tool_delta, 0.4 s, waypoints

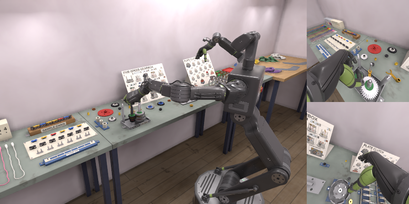R 406 446 1837, -16 98 -8, -47 0 88, 96, tips 15 -12 123, 21 106 124, 4 106 125, -13 107 122, -28 104 102. L -143 606 1303, -8 87 49, 99 1 15, 20, tips 17 -22 106, 17 -71 107, 6 -44 74, -10 -40 66, -21 -39 59. Base. Camera 769, 0 42 91, 100 1 0

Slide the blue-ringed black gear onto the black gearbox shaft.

R500500500 L577559507499499500503t500502500i500497500m500500500r500500500l500500500 B500500500
